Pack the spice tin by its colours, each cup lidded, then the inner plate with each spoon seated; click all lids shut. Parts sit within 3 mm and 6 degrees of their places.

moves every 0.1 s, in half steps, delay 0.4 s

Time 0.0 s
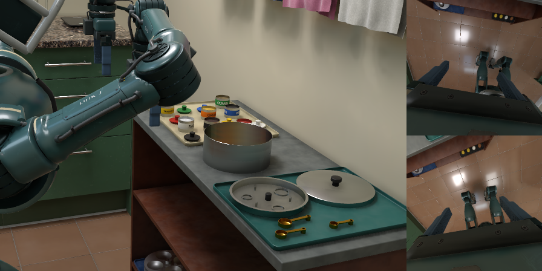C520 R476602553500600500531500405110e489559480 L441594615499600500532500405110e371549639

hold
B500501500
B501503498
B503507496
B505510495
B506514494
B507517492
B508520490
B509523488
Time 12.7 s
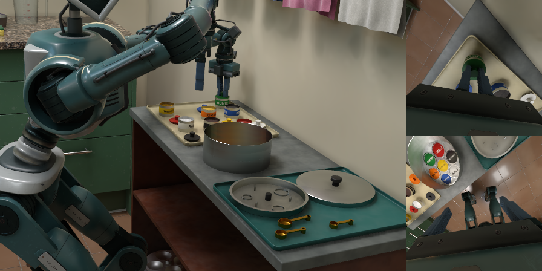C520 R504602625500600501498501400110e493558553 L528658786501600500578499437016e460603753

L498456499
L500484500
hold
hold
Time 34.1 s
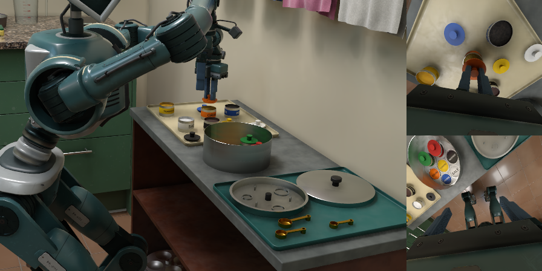C520 R505602625500600500498500400110e492558553 L514651749500600500578500437016e440599759

L499536497
L499542497
L500536500
L502532501
L500536500
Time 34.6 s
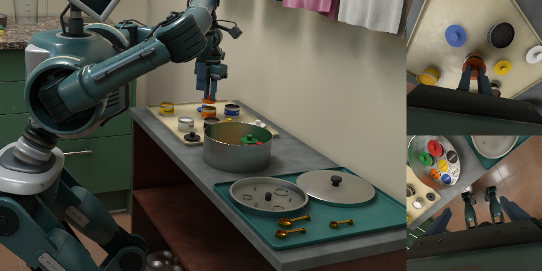C520 R505602625500600500498500400110e492558553 L514652750500600500578500437016e440599759

L500538500
L500534500
L500514500
L500488500
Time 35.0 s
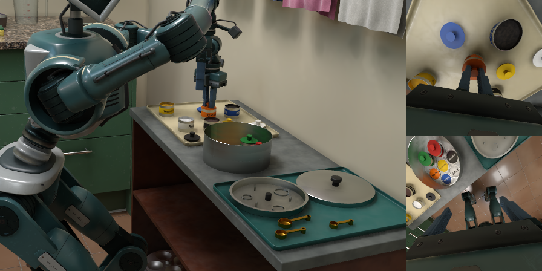C520 R504601625500600501498501400110e492558553 L514658749501600500578500437016e440600759

L498460499
L498438499
L498454499
hold
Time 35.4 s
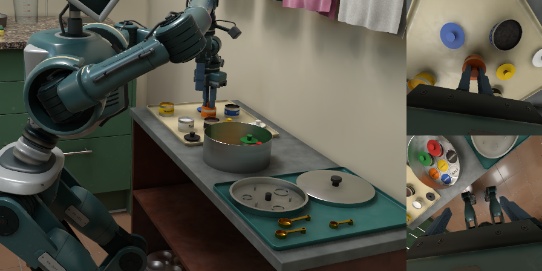C520 R504602625500600501498501400110e492558553 L514658749501600501578500437016e439600759

hold
hold
L504474486
L508450466
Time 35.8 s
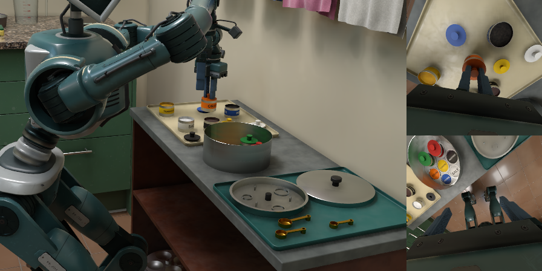C520 R505602625500600500498500400110e492558553 L514649749500600500578500437016e439599759

L512446436
Re501500498 L516458413e543492492
L519470399
L522480394
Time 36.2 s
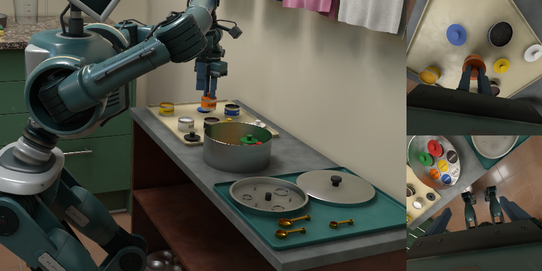C520 R505602625500600500498500400110e492558553 L514648749500600500578500437016e440599759

L521486391
L522486394
L522486394
L522486394e573492462
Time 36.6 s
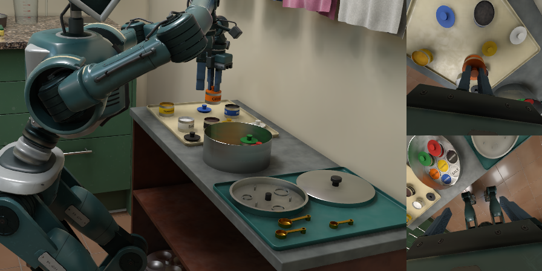C520 R505602625500600500498500400110e492558553 L517638734500600501578500437016e449598757

L522486394e575490458
L520486393e576488450
L521490396
L520498402
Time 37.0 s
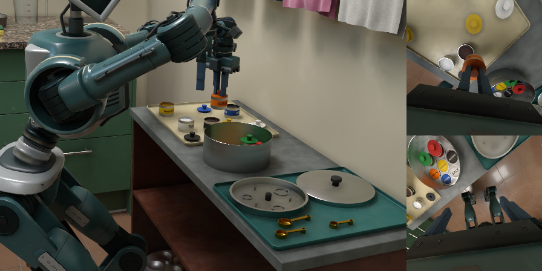C520 R505602625500600500498500400110e492558553 L521635711500600500578500438016e463598752

L515510424
L511520450
L504516476
hold
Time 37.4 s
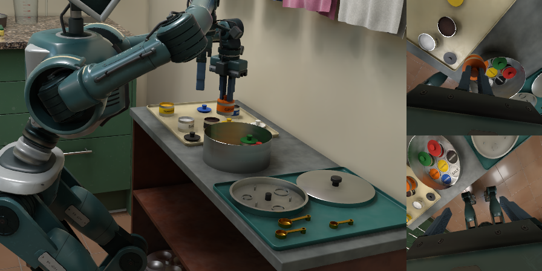C520 R505602625500600500498500400110e492558553 L526632686500600500578500438016e479596741

L500500500
hold
L500504500
L502524501
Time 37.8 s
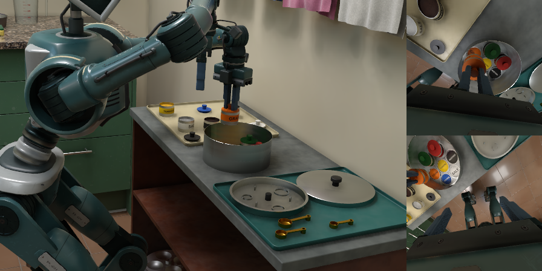C520 R505602625500600500498500400110e492558553 L528635674500600500578500438016e487597734

L501548503
L501568503
L502578501
L502568501
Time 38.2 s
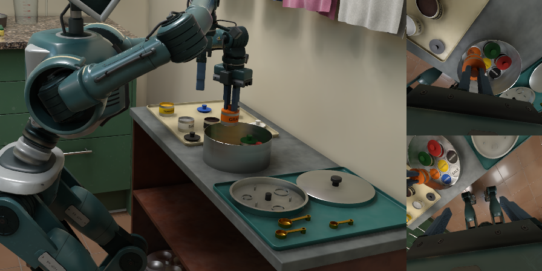C520 R505602625500600500498500400110e492558553 L528636673500600500578500437016e487597734

L500550500
L500536500
L500526500
L500514500
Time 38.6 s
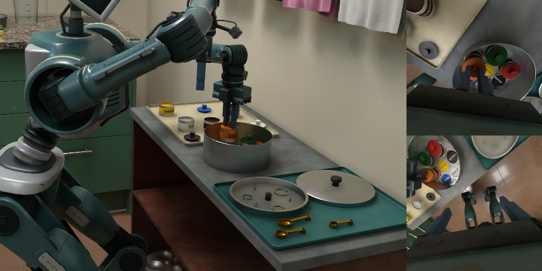C520 R505602625500600500498500400110e492558553 L528651674500600500578500437016e486603735

L500504500
hold
hold
L500502500500500500511
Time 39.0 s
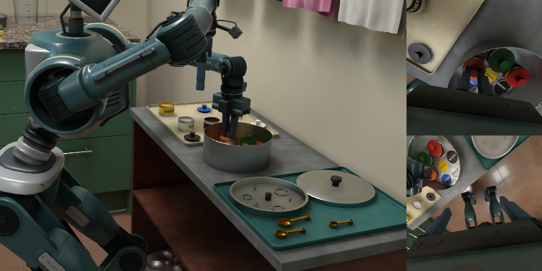C520 R505602625500600500498500400110e492558553 L528658674500600500578500437016e485606735

hold
hold
hold
hold
hold
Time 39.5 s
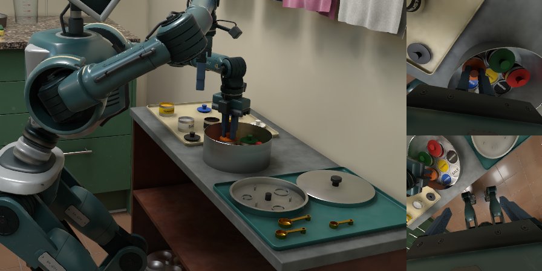C520 R505602625500600500498500400110e492558553 L528658674500600500578500437018e485607735

L500472500
L500444504
L500424515500500500500
L500426535
L503458564
L505496589
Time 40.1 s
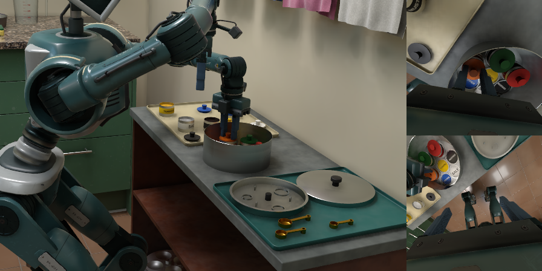C520 R505602625500600500498500400110e492558553 L528656674500600500578500437027e485606735

L504518602e443496547
L504522602
L504520602
L506522603
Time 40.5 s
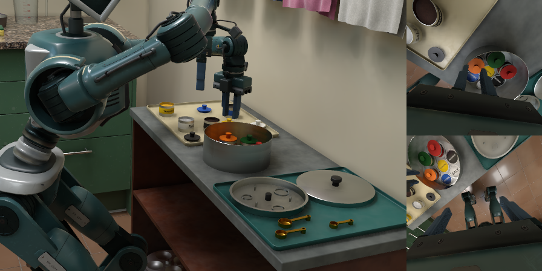C520 R505602625500600500498500400110e492558553 L529643681500600500578500437027e482601739

L506522603
L504522602
L503524599
L504528591
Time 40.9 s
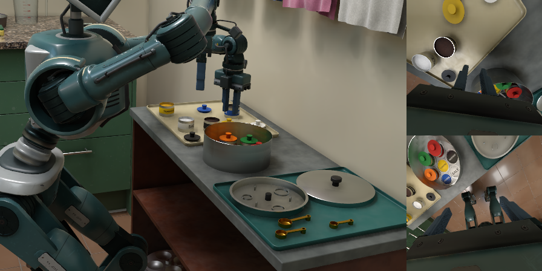C520 R505602625500600501498501400110e492558553 L530647703500600500578500437027e470601748

L504536563
L501538533
L501526513
hold
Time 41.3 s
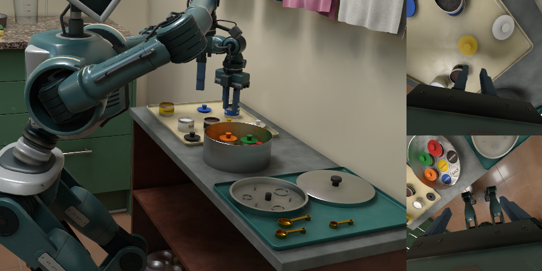C520 R505602625500600500498500400110e492558553 L531651722500600500578500437027e462602753

hold
hold
hold
L499518497
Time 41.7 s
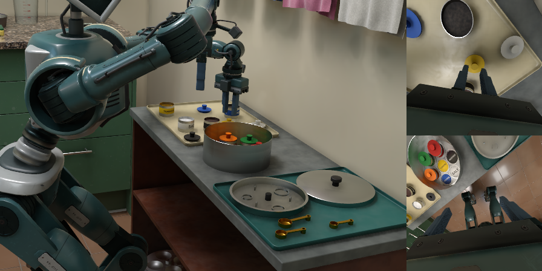C520 R505602625500600500498500400110e492558553 L532658734500600500578500437027e459603754

L500534496
L499540497
L500532500
L500518500
L502506501
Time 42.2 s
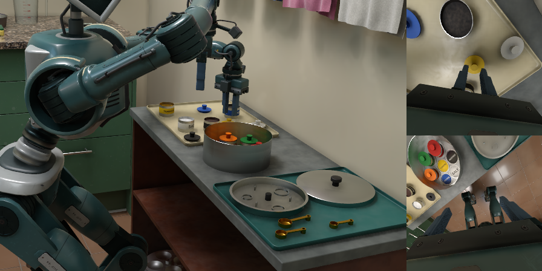C520 R505602625500600500498500400110e492558553 L532660734500600500578500437027e459604754

hold
L500500500500500500473
hold
hold
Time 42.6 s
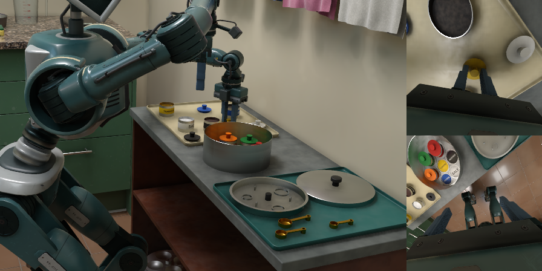C520 R505602625500600500498500400110e492558553 L532666734500600500578500437027e459605754

hold
hold
hold
L477480508
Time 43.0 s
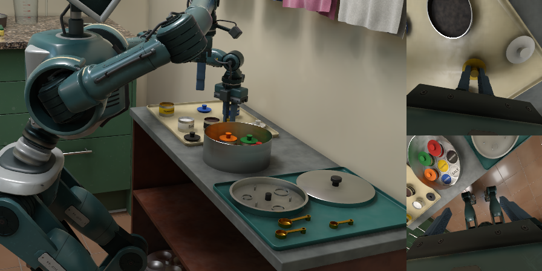C520 R505602625500600500498500400110e492558553 L532666734500600500578500437017e459605753

L453460517
L425456527
L408464532
L398470535
L395474536
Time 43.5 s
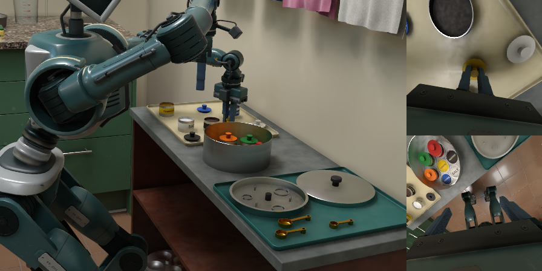C520 R505602625500600500498500400110e492558553 L530665734500600500578500437016e458605754

L393476537
L395476537
L395478536e389478485
L401484533497500501500e397484477
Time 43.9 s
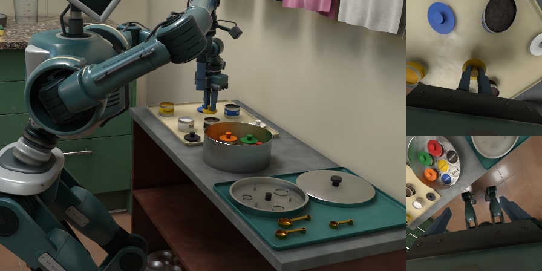C520 R505602625500600500498500400110e492559553 L512657741501600501578500437016e439600759

L418494528e414492476
L443504521
L471506512
hold
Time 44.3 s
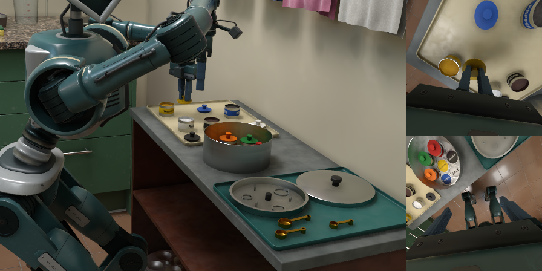C520 R505602625500600500498500400110e492558553 L490651749500600501578500437016e415594758

hold
hold
L500516500
L501532498
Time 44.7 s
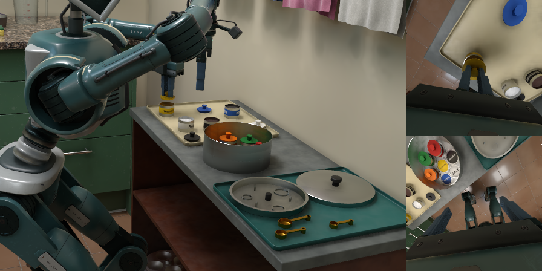C520 R505602625500600500498500400110e492558553 L477651754500600500578500437016e401593754

L503536499
L502532501
L500530500
L500530500
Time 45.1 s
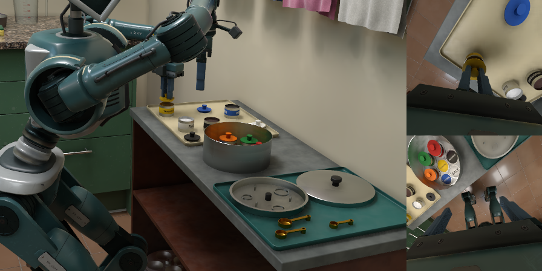C520 R505602625500600500498500400110e492558553 L477653754500600500578500437016e401593754

L500532500
L498528499
L498510499
L498488499
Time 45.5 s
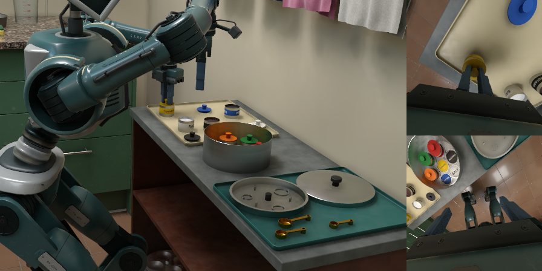C520 R504601625500600501498501400110e492558553 L477657754501600500578500437016e402592755

L498462499
L500442500e498504499
L500460500
L500484500
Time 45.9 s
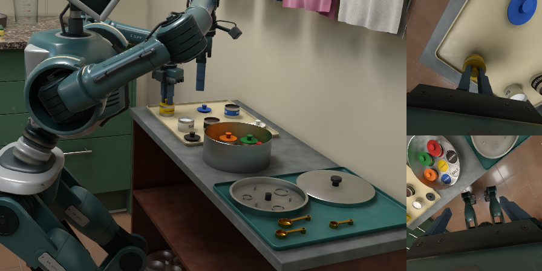C520 R505602625500600500498500400110e492558553 L477657754500600500578500437016e402592755

hold
hold
hold
L507476488
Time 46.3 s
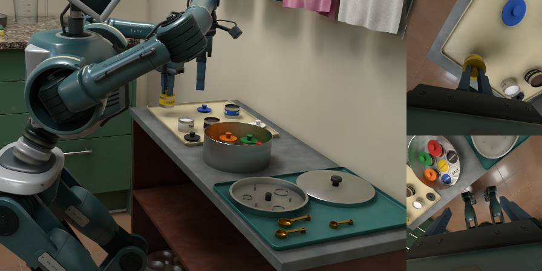C520 R505602625500600500498500400110e492558553 L477649754500600500578500437016e401593754

L518454473
L534450445
L548462425
L555474413
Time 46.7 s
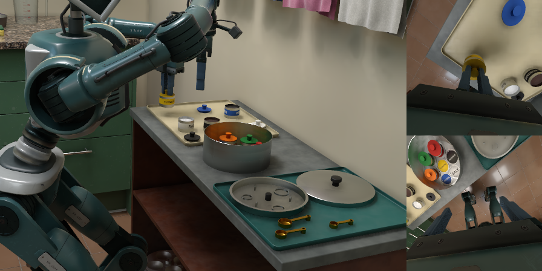C520 R505602625500600500498500400110e492558553 L477648754500600500578500437016e401593754

L557484409
L555488408500500500500
L557490409
L557490409
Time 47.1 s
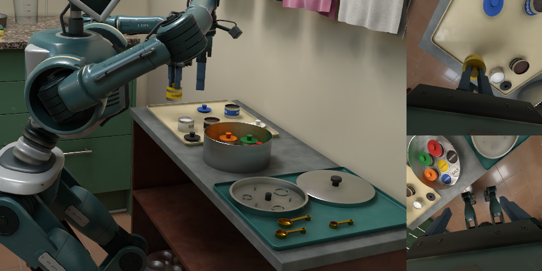C520 R505602625500600500498500400110e492558553 L485639741500600500578500437016e410593757

L557490409500500500500
L557488409e618512479
L558488410e616504469
L557488409
